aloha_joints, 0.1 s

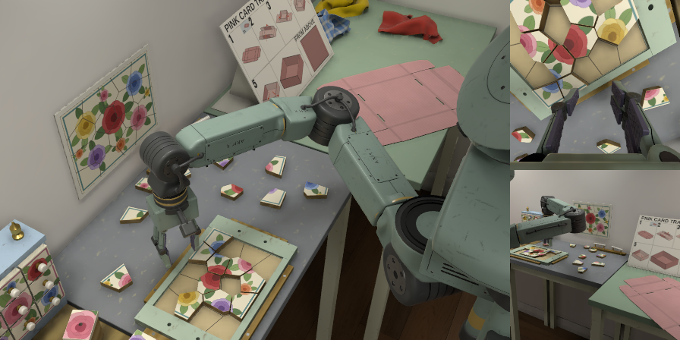R joints 45 100 -80 107 -77 97 -84, 685 79 59, -1 0 -100, 54 84 -1, 54. Torso joints 569. Base. Camera 176 680 976, 36 -65 -67, -88 -48 -1
[0.787, 1.745, -1.392, 1.874, -1.338, 1.694, -1.459, 0.45, 0.569, 0.000, 0.000, 0.000]

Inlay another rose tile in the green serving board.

[0.742, 1.763, -1.448, 1.659, -1.367, 1.677, -1.261, 0.45, 0.569, 0.000, 0.000, 0.000]
